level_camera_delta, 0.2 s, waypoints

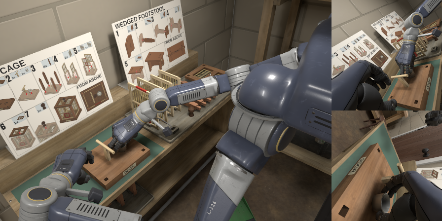R -207 697 708, -41 86 30, -70 -8 -71, 36, tips 15 20 125, 24 71 126, 6 71 125, -10 40 59, -21 38 54. L -254 579 494, 2 87 50, -3 50 -87, 30, tips 15 -24 124, 21 -69 126, 4 -69 126, -13 -69 122, -28 -72 109. Base. Camera 751, -3 61 79, 100 5 0

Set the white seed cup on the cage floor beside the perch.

R500500500500500500504t500498500i500502500m500502500r500500500l502500500 L500500500500500500501t500500500i500500500m500500500r500500500l499500500 B500500500
